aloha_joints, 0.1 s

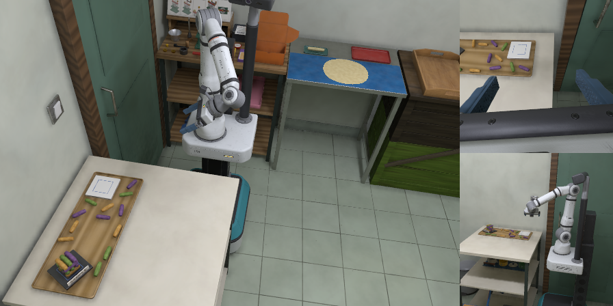R joints -27 -12 129 -51 90 -58, 353 -44 1162, 12 -82 -56, -99 -14 0, 110. Torso joints 450. Base. Camera 1501 280 2180, -70 -8 -71, -17 99 5
[-0.477, -0.213, 2.245, -0.895, 1.564, -1.012, 1.00, 0.450, 0.000, 0.000, 0.000]

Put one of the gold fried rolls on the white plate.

[-0.476, -0.209, 2.243, -0.895, 1.563, -1.012, 1.00, 0.450, 0.008, 0.000, 0.005]
